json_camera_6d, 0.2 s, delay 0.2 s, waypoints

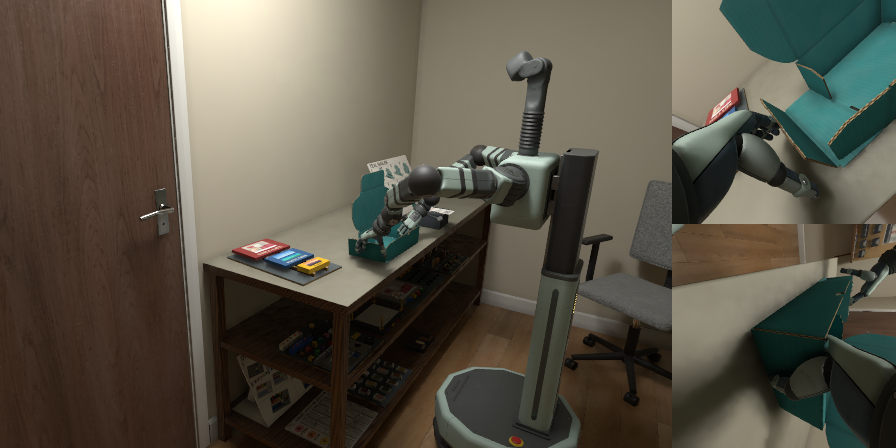R 289 51 1974, -42 69 59, -54 34 -77, 6, tips 13 32 103, 18 49 103, 4 52 103, -10 50 101. L 134 101 1664, 11 88 45, 80 19 -56, 81, tips 12 9 104, 20 -86 105, 3 -88 105, -11 -88 102. Base. Camera 1413, 2 -96 -29
{"right": {"position": [0.289, 0.051, 1.974], "rotation": [0.734, 0.640, -0.227, -0.537, 0.342, -0.771], "gripper": 0.006, "thumb": [0.013, 0.032, 0.103], "index": [0.018, 0.049, 0.103], "middle": [0.004, 0.052, 0.103], "ring": [-0.010, 0.050, 0.101]}, "left": {"position": [0.134, 0.101, 1.664], "rotation": [0.582, -0.431, 0.690, 0.805, 0.185, -0.564], "gripper": 0.081, "thumb": [0.012, 0.009, 0.104], "index": [0.020, -0.086, 0.105], "middle": [0.003, -0.088, 0.105], "ring": [-0.011, -0.088, 0.102]}, "base": [0.000, 0.000, 0.000]}

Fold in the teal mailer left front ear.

{"right": {"position": [0.292, 0.059, 1.975], "rotation": [0.734, 0.644, -0.214, -0.530, 0.346, -0.774], "gripper": 0.000, "thumb": [0.014, 0.049, 0.096], "index": [0.017, 0.043, 0.101], "middle": [0.004, 0.052, 0.103], "ring": [-0.010, 0.050, 0.101]}, "left": {"position": [0.140, 0.068, 1.650], "rotation": [0.553, -0.399, 0.732, 0.829, 0.172, -0.533], "gripper": 0.080, "thumb": [0.012, 0.009, 0.103], "index": [0.022, -0.092, 0.103], "middle": [0.003, -0.089, 0.105], "ring": [-0.011, -0.089, 0.102]}, "base": [0.000, 0.000, -0.001]}
